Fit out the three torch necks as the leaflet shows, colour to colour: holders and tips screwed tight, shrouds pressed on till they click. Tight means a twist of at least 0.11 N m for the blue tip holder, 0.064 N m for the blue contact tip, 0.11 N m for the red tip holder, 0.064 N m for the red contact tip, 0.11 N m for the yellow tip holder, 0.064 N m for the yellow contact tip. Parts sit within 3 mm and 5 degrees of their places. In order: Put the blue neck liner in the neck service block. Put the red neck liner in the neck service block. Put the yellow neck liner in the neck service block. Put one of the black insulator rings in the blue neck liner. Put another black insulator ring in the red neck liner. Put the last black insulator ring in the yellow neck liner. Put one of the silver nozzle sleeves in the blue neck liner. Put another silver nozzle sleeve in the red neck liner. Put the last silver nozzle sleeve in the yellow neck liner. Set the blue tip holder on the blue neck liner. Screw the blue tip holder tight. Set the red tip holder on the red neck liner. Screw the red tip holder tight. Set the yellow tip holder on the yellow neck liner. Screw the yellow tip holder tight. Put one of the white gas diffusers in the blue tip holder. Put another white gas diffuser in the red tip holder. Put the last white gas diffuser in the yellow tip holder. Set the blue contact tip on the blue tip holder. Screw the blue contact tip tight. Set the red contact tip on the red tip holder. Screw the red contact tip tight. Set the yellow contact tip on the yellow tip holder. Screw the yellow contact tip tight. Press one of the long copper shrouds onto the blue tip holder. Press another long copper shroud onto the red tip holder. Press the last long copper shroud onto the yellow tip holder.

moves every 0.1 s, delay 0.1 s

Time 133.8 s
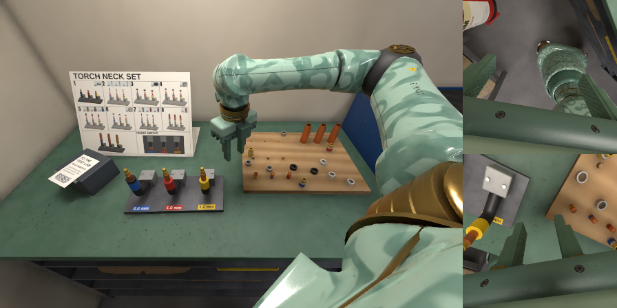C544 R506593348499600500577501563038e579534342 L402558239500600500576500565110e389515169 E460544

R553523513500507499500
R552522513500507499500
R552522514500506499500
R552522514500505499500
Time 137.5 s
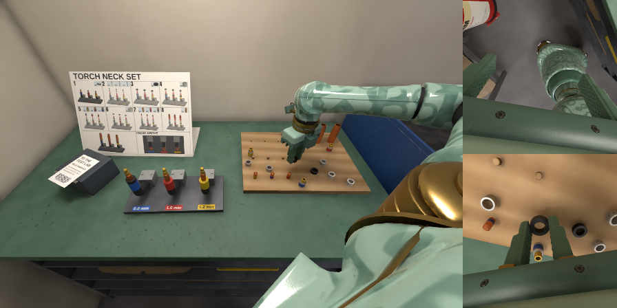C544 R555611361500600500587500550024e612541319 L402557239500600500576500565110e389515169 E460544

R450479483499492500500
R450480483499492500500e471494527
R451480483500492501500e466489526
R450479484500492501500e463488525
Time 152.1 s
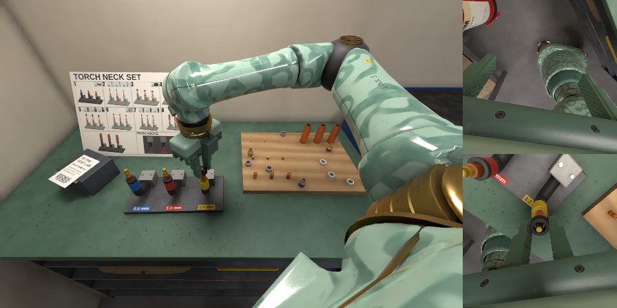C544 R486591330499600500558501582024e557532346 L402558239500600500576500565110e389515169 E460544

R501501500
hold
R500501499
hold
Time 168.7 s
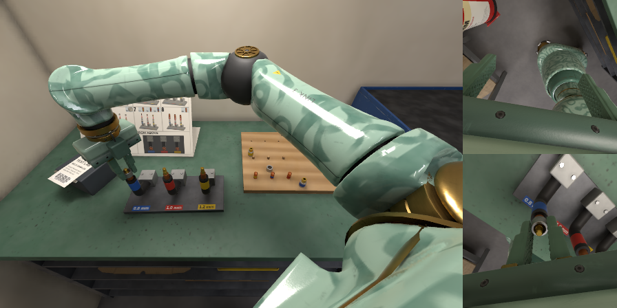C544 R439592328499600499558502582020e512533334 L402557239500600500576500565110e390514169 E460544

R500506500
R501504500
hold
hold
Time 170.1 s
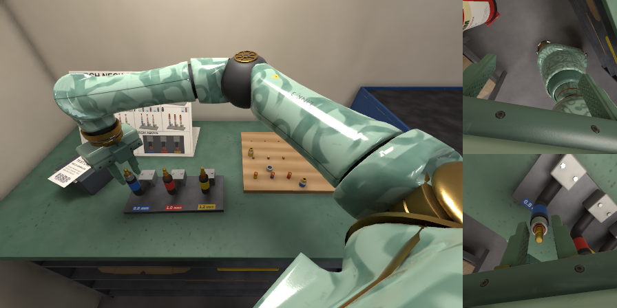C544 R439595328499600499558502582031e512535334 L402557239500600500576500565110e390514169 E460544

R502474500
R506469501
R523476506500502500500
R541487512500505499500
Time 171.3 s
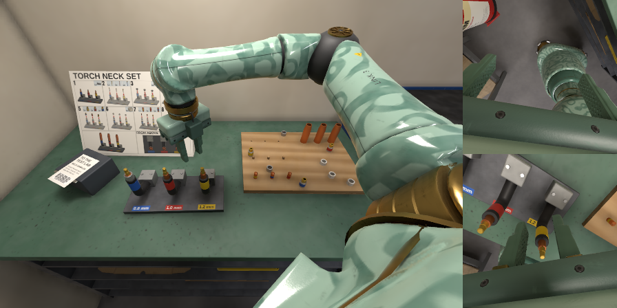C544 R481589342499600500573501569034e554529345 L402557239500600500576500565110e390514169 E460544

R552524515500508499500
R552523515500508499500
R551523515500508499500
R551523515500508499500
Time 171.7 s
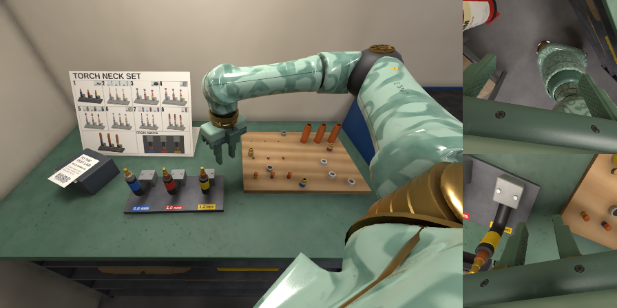C544 R502599349499600500580501560034e575536343 L402557239500600500576500565110e390514169 E460544

R551523515500507499500
R550522515500506499500
R546521514
R540519512
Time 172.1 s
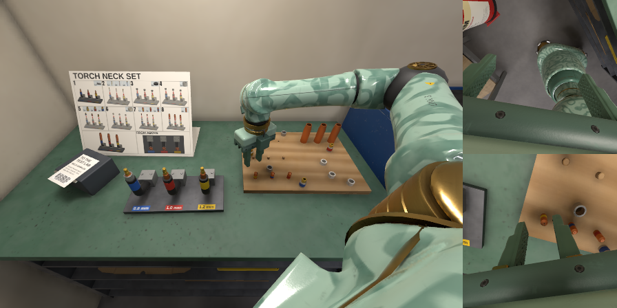C544 R523609355500600500586500551034e592541336 L402557239500600500576500565110e389514169 E460544

R528515508
R517511505
R508506502
hold
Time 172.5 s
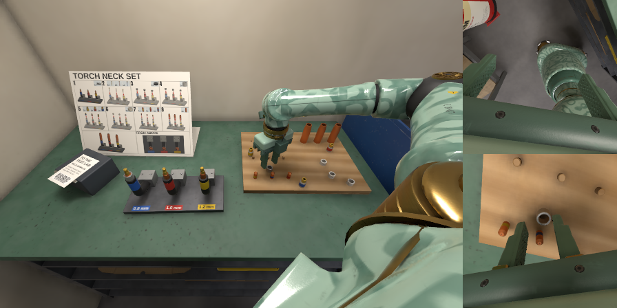C544 R535615359500600500586500550034e600542331 L402557239500600500576500565110e389514169 E460544

hold
hold
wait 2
R499500500
hold
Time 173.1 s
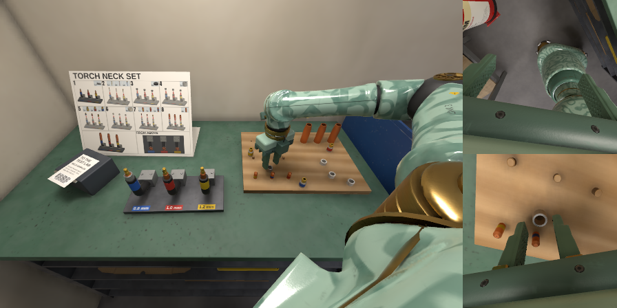C544 R536616360500600500586500550034e600542330 L402557239500600500576500565110e390514169 E460544

hold
hold
R501502499
R501505499
R501509500
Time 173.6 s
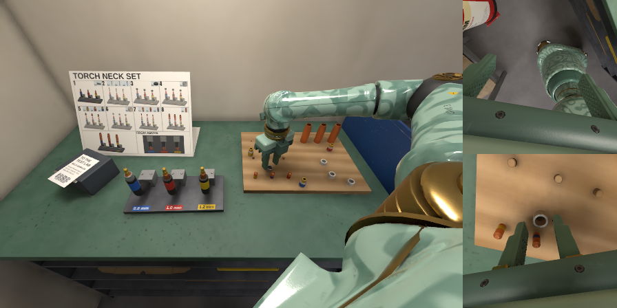C544 R536616360500600500586500550034e600542330 L402557239500600500576500565110e390514169 E460544

R501512500
R501511499
R500507499
hold
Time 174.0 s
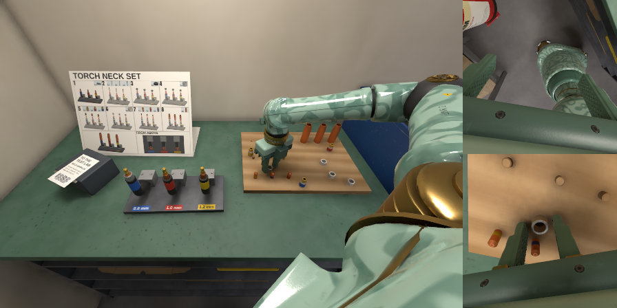C544 R536621360500600500587500550034e599543331 L402557239500600500576500565110e390514169 E460544

hold
hold
R500500500500500500466
hold
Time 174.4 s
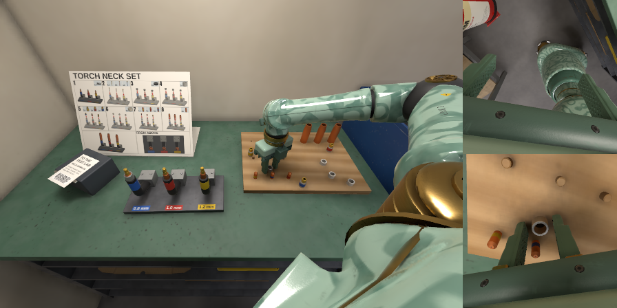C544 R536622360500600500587500550032e599544331 L402557239500600500576500565110e390514169 E460544

hold
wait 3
R500493500
R500485499
R497473498
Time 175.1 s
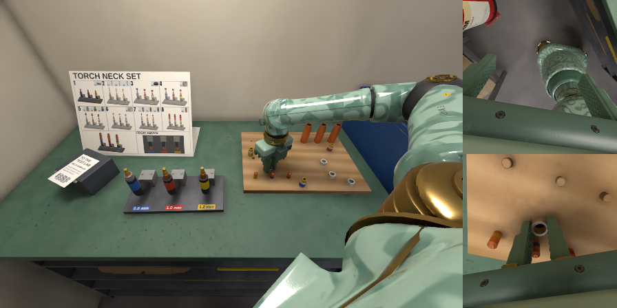C544 R536621360500600500587500550020e599543331 L402557239500600500576500565110e390514169 E460544

R491465496500499500500
R477464491500496500500
R462469485500492500500e479491515
R454472482500490500500e468489520
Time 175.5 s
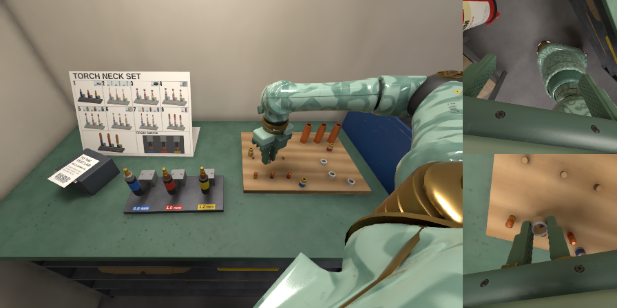C544 R532608358500600500585500552020e599541331 L402557239500600500576500565110e389514169 E460544

R452472481499490500500e465487520
R452473481499490501500
R452474481500490501500
R452474481500490501500
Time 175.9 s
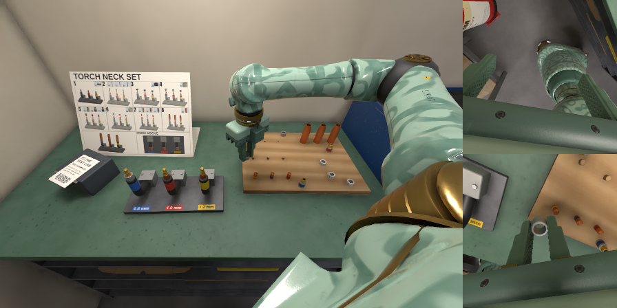C544 R512597350500600500577500564020e584537340 L402558239500600500576500565110e389515169 E460544

R452474480500491501500
R451476480500491501500
R451481480500490501500
R449487479500490501500
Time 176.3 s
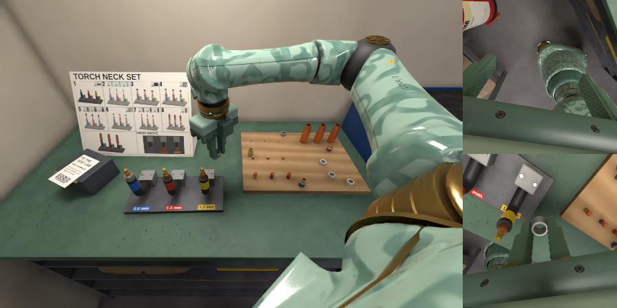C544 R492587341499600500567500574020e565531345 L402558239500600500576500565110e389515169 E460544

R448493479500491501500
R452496481500494501500
R459498483
R471501487
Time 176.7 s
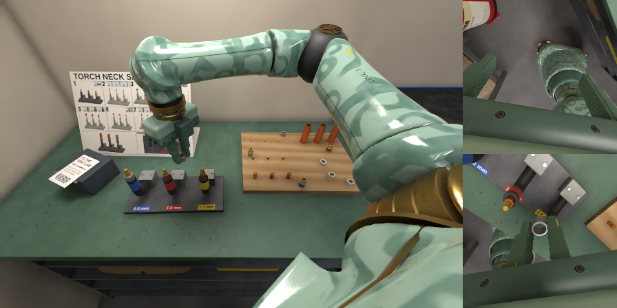C544 R473583334499600500558501581020e543527344 L402558239500600500576500565110e389515169 E460544

R481504492
R492504497
hold
R501500500
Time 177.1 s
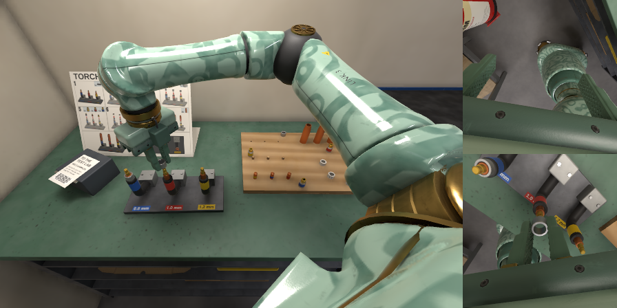C544 R462584329499600499557501582020e534527343 L402558239500600500576500565110e389515169 E460544

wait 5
R501499500
hold
hold
hold
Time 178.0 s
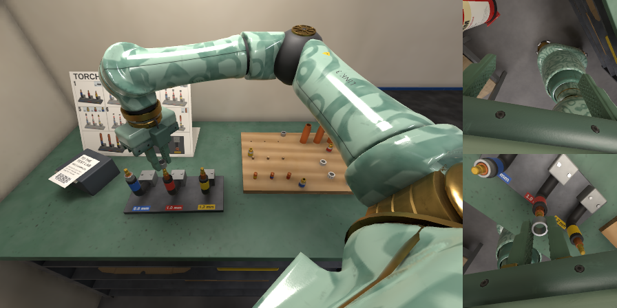C544 R462584329499600500557501582020e534528343 L402558239500600500576500565110e389515169 E460544

R501502500
R501504500
R501508500
R500510499
R500512499
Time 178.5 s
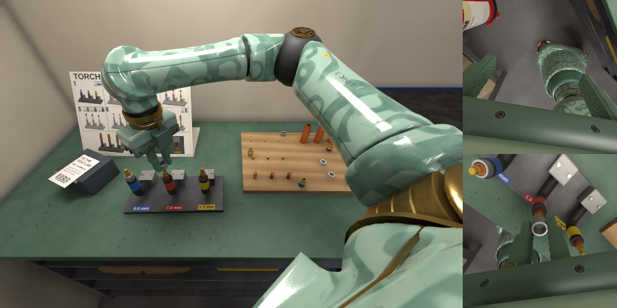C544 R462585329498600500557501582020e535529343 L402558239500600500576500565110e389515169 E460544

R500512499
R501509500
R501506500
hold
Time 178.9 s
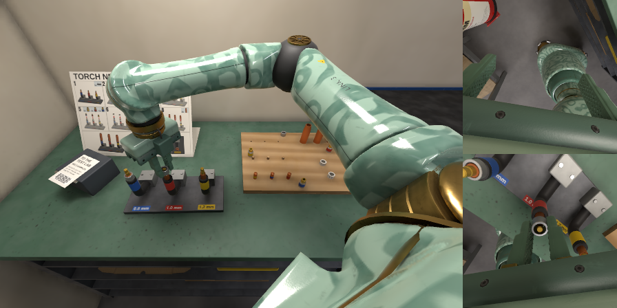C544 R462591329499600500557501582020e534532343 L402558239500600500576500565110e389515169 E460544

R500501499
hold
hold
R500502499
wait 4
R500500500
R500499500
hold
hold
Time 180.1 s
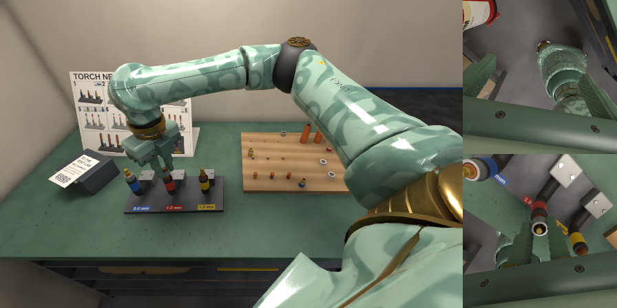C544 R462591329499600500557501582020e534532343 L402558239500600500576500565110e389515169 E460544

R500500499
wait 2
R500501500
hold
R501501500
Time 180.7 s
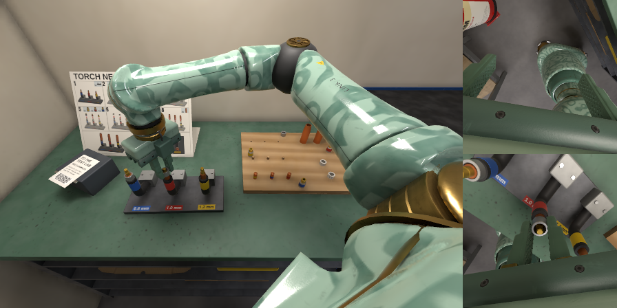C544 R462592329499600499557501582020e534532343 L402558239500600500576500565110e389515169 E460544

hold
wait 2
R500501500
R500502500
R500505500
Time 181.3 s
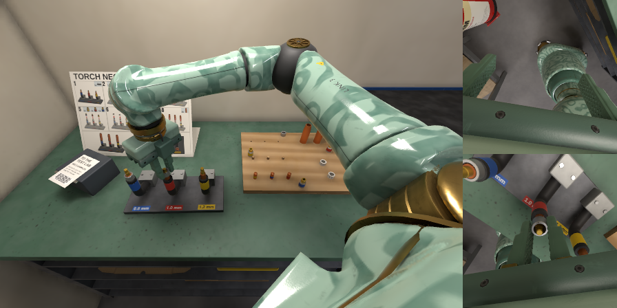C544 R462592329498600499557501582020e534533344 L402558239500600500576500565110e389515169 E460544

R500507500
R501506500
R501504500
R500503500
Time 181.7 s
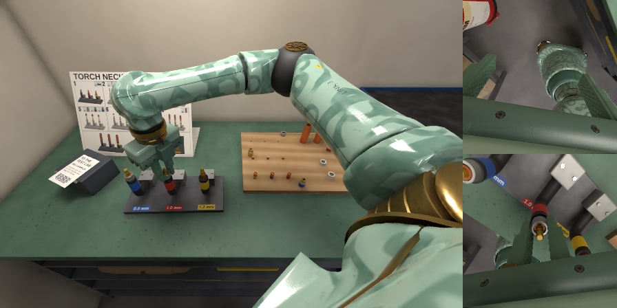C544 R462595329499600499557501582020e534534344 L402558239500600500576500565110e389515169 E460544

hold
R500501500
hold
hold
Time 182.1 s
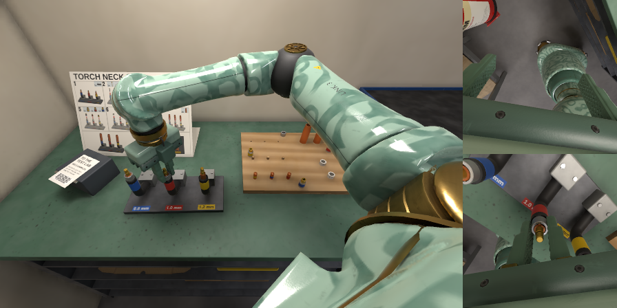C544 R462595329499600500557501582020e534534344 L402558239500600500576500565110e389515169 E460544

R500500500
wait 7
R500500500500500500511
hold
hold
hold
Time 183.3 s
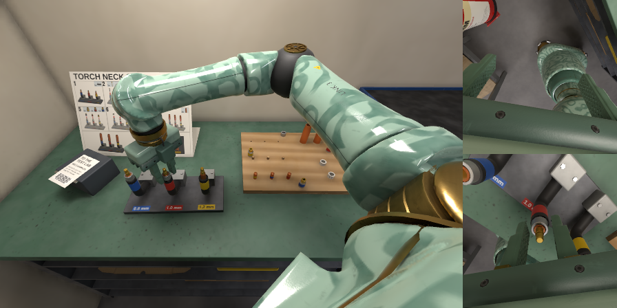C544 R462595329499600499557501582031e534534344 L402558239500600500576500565110e389515169 E460544

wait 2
R501493499
R501486499
R501476500
R504472503
R517478513500502500500
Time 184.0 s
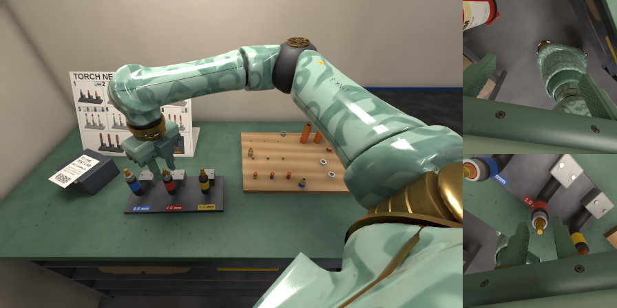C544 R462590329499600500557501582031e534531343 L402558239500600500576500565110e389515169 E460544

R531490524500503500500
R540502531499505499500
R542510534500506499503
R542514534500506499500
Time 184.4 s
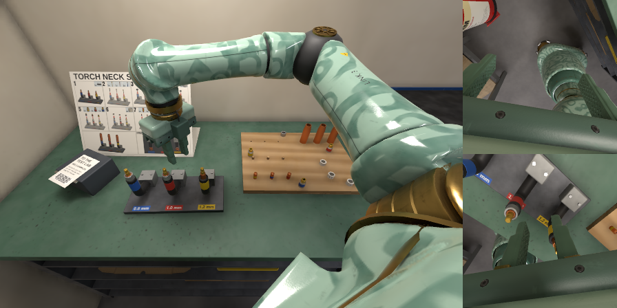C544 R473585338498600499561501579031e546529345 L402558239500600500576500565110e389515169 E460544

R542514533500506499500
R543514533500507499500
R543514534500507500500
R543515534500507500500
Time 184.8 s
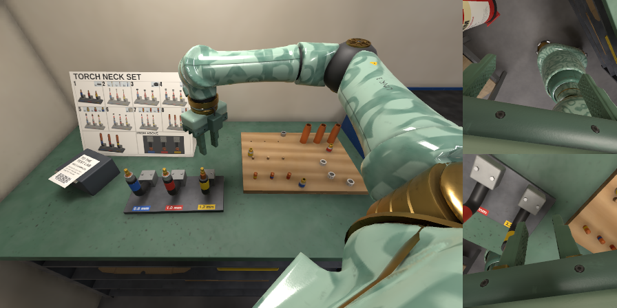C544 R490591352499600499568501573034e563533345 L402558239500600500576500565110e389515169 E460544

R542515534501507499500
R542514533501506499500
R542514534500506499500
R543514534500507499500
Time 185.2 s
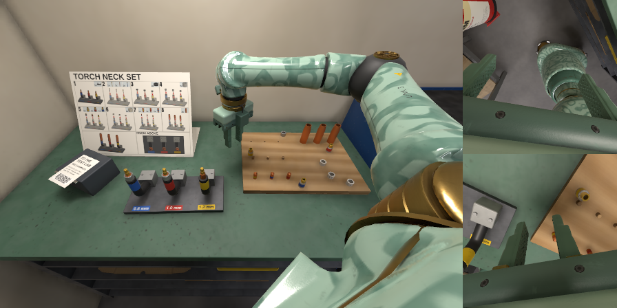C544 R508597367499600500575501566034e577538342 L402558239500600500576500565110e389515169 E460544

R542514534501507499500
R542514533501507500500
R542514533500507500500
R542514534500506500500
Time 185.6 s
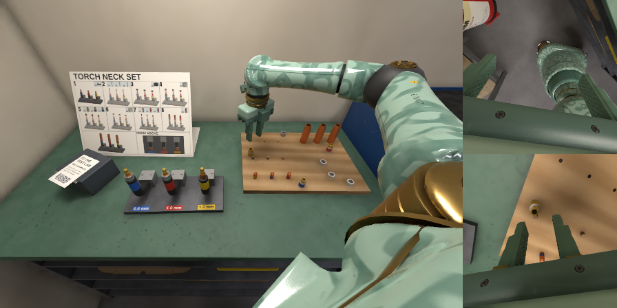C544 R525603381500600500581501559034e584541340 L402558239500600500576500565110e389515169 E460544

R542514534501506499500
R542514534501505499500
R541514534501504500500
R537513531
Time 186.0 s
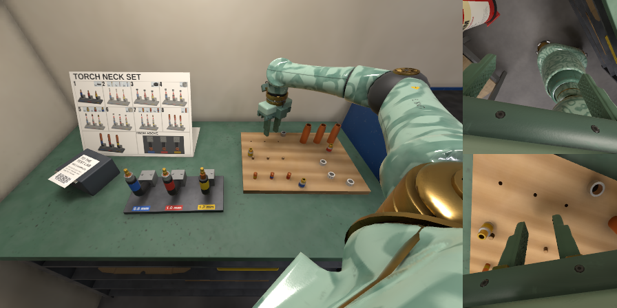C544 R541609394500600499585500552034e586544339 L402558239500600500576500565110e389515169 E460544

R531512526
R522510518
R513508512
R506505506
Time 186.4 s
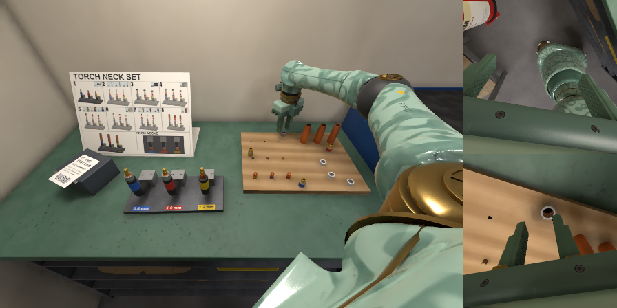C544 R555615406499600499587501550034e582547340 L402558239500600500576500565110e389515169 E460544

hold
hold
hold
R500502500
